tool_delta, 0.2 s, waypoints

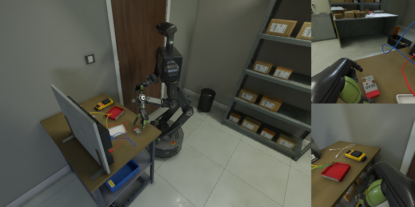R -155 788 1194, -29 71 -64, -91 0 41, 19, tips 15 23 124, 15 71 125, 6 43 74, -10 41 66, -21 39 59. L -109 859 842, -41 81 -42, -71 0 70, 54, tips 15 0 124, 15 -93 126, 7 -44 74, -10 -40 66, -22 -39 59. Base. Camera 909, 2 60 80, 100 -3 0

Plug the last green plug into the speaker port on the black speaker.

R500500500499501501499t500500500i500500500m500500499r500501499l501500499 L502500507500501500499t500500500i500500500m500501499r500500500l500500500 B500500500
